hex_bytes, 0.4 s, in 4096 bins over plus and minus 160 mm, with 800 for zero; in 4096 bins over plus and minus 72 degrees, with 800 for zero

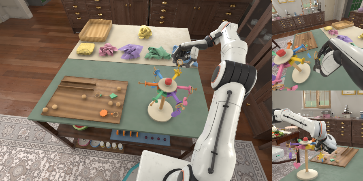R 257 549 607, -38 76 -52, -78 4 62, 0, tips 25 53 154, 26 81 156, 9 64 89, -14 61 79, -31 59 72. Base. Camera 1588, 0 79 61, 100 0 0

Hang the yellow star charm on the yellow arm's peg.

7F17208AB7D48387CBFFF8088257EE8087D87EB800800800800800800800800800800800800
